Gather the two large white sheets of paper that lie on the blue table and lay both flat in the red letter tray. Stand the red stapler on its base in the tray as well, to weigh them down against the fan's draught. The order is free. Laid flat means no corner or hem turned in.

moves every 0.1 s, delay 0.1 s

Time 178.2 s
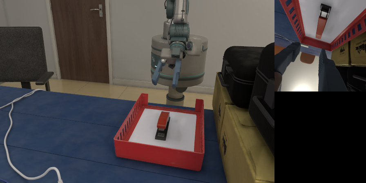C524 R532579445481562424597500475058e549450527

hold
hold
hold
hold
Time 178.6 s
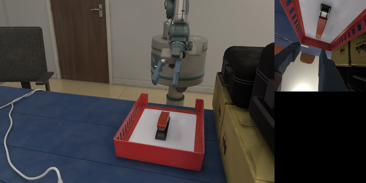C524 R532579445481562424597500475058e549450527

done
